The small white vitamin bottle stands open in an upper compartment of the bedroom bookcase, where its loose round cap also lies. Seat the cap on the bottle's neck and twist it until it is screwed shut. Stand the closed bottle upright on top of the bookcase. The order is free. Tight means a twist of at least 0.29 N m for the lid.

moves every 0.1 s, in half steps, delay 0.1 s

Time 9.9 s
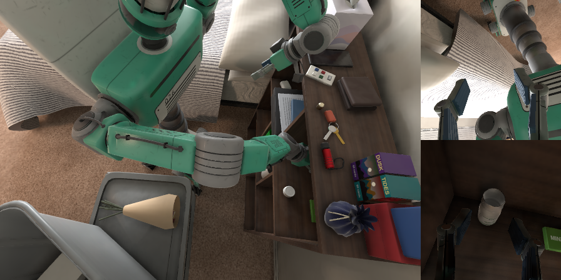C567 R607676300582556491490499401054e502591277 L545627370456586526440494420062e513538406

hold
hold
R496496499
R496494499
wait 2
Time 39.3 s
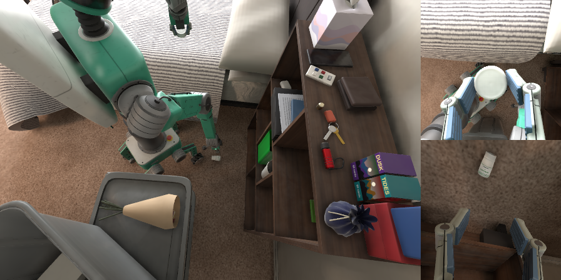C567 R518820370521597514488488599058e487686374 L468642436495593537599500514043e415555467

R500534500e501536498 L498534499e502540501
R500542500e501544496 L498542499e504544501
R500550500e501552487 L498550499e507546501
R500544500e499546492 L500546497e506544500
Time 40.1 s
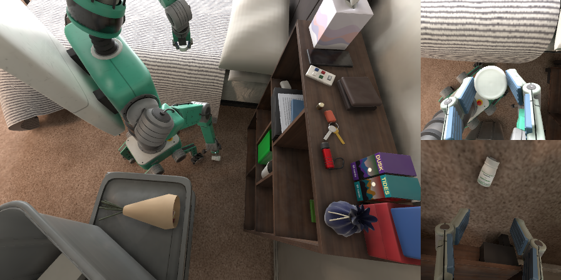C567 R518839370521597515488488599058e487704373 L468661436495593537599500514043e415572467

R498540499e503544497 L498540499e502544501
R498538499e501540498 L498538499e502544501
R500538500e501542498 L498538499e503544503
R500536500e500540500 L498536499e502542501
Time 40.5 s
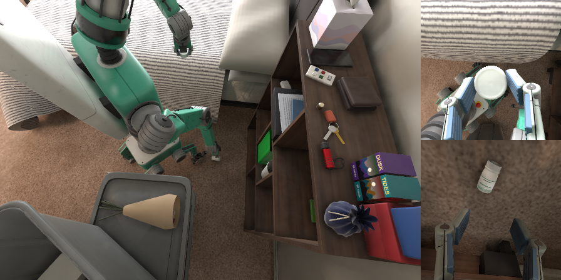C567 R518848370521597514488488599058e488713373 L468670436495593537599500514043e415581467

R500538500e501540498 L498538499e502542501
R500538500e501542498 L498538499e502544501
R498538499e501542498 L498538499e502544501
R498538499e501540498 L498538499e502542501
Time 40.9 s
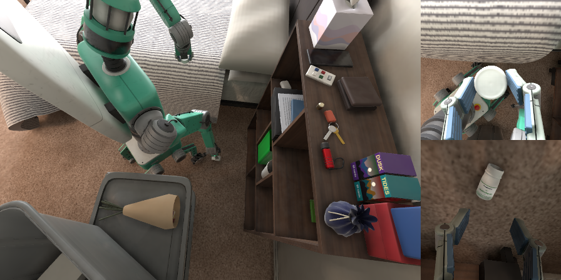C567 R519858370521597514488488599058e487722373 L468679436495593537599500514043e415590467

R500536500e501540498 L498536499e502542501
R500534500e502538501 L500534497e502542501
R500536500e501540498 L500536497e502542501
R500536500e501540498 L498538499e502542501
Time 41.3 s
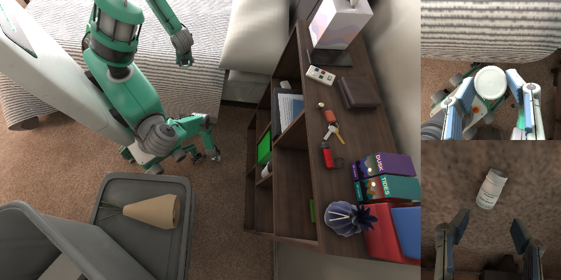C567 R518866370521597514488488599058e488731373 L468687436495593537599500514043e415599467

R498536499e501540498 L498536499e502542501
R500534500e502538501 L498534499e500542503
R500530500e502534507 L498530499e497540503
R500520500e502526510 L498520499e497534503
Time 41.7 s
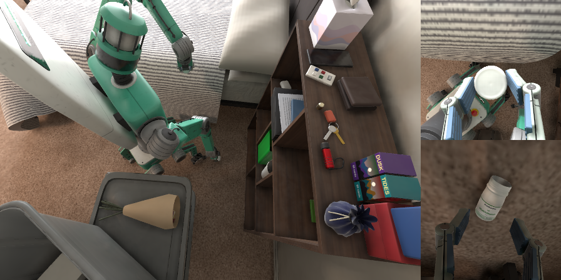C567 R518875370521597514488488599058e488739373 L468696436495593537599500514043e415608467

R500510500e500514506 L498508499e500520503
hold
hold
hold
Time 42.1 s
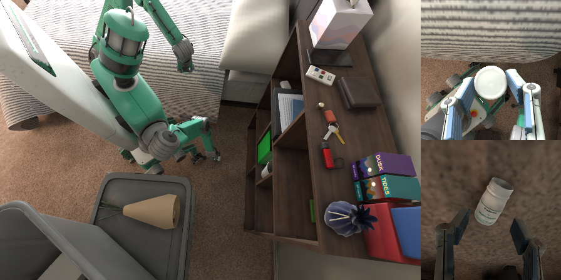C567 R519877370521597515488488599058e488743375 L468698436495593537599500514043e414612468

hold
hold
R503516503
R505536504
R505544504
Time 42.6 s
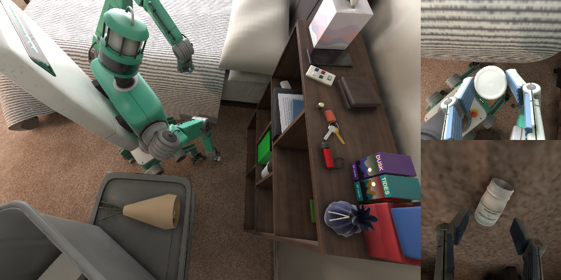C567 R519878370521597514488488599058e488744373 L468698436495593537599500514043e415612468

R506540505
R506532505
R503522503
R500518503502498501500
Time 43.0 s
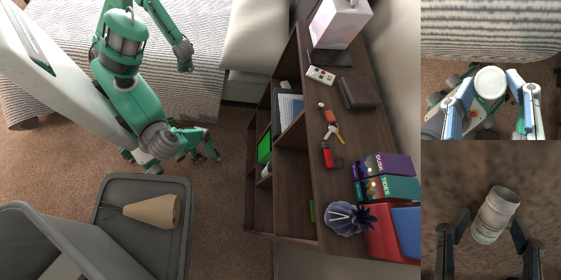C567 R520888371521597514488488599058e488753360 L468698436495593537599500514043e414612468

R503514503
R508504499500500500500
hold
R500498500501500498460
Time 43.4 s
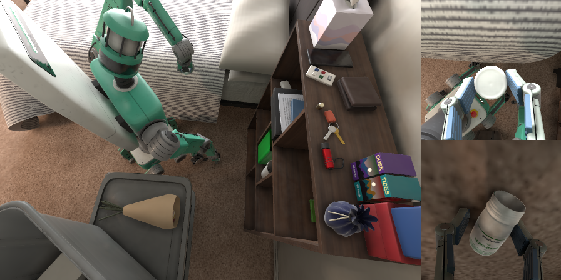C567 R521891372520597514488488599057e488758351 L468698436495593537599500514043e414612468

R497498497501500498460
R496498499501500498460
R496498499502500501500
R495498503502500501460
